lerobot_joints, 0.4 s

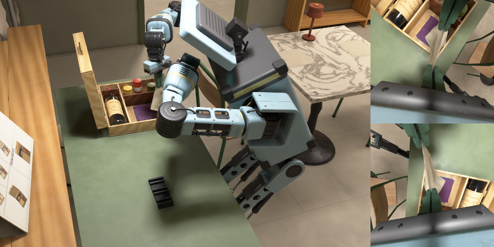R joints 140 53 -98 124 -67 86 127, 391 -198 206, -8 12 -99, 84 54 -1, 2. L joints 124 5 -80 120 82 -84 58, 335 -101 207, 20 -32 -92, -84 -54 0, 4. Torso joints 389. Base. Camera 546 1307 1192, -14 -77 -62, -99 16 3
{"right_j1.pos": 140.0, "right_j2.pos": 53.2, "right_j3.pos": -97.9, "right_j4.pos": 124.1, "right_j5.pos": -67.1, "right_j6.pos": 86.1, "right_j7.pos": 127.2, "right_grip.pos": 2, "left_j1.pos": 124.1, "left_j2.pos": 5.3, "left_j3.pos": -79.7, "left_j4.pos": 120.1, "left_j5.pos": 81.6, "left_j6.pos": -84.3, "left_j7.pos": 58.3, "left_grip.pos": 4, "t1.pos": 389.3, "forward.pos": 0.0, "left.pos": 0.0, "turn_left.pos": 0.0}

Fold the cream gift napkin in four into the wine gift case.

{"right_j1.pos": 144.7, "right_j2.pos": 70.9, "right_j3.pos": -99.4, "right_j4.pos": 135.5, "right_j5.pos": -66.5, "right_j6.pos": 89.9, "right_j7.pos": 135.6, "right_grip.pos": 0, "left_j1.pos": 124.4, "left_j2.pos": -4.0, "left_j3.pos": -80.0, "left_j4.pos": 113.0, "left_j5.pos": 83.1, "left_j6.pos": -81.0, "left_j7.pos": 47.8, "left_grip.pos": 6, "t1.pos": 389.2, "forward.pos": 0.0, "left.pos": 0.1, "turn_left.pos": 0.0}
